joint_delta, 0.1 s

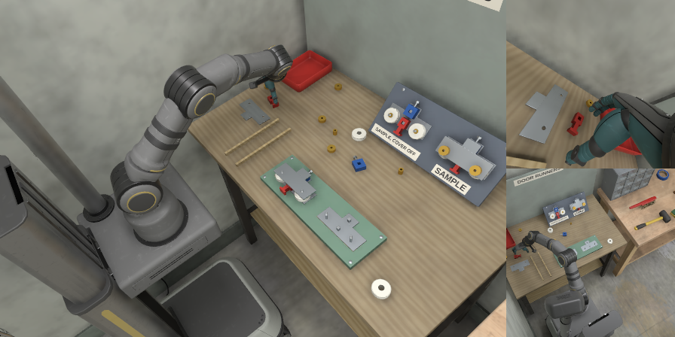R joints 11 42 27 81 21 44 -74, 559 165 79, -1 0 -100, 37 93 -1, 72, tips 13 -3 105, 18 81 105, 4 82 105. Torso joints 542. Base. Camera 70 -662 891, 25 59 -77, 80 -57 -17

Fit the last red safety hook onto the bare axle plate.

R447609502373465547468500t500499501m500500499 B500500500
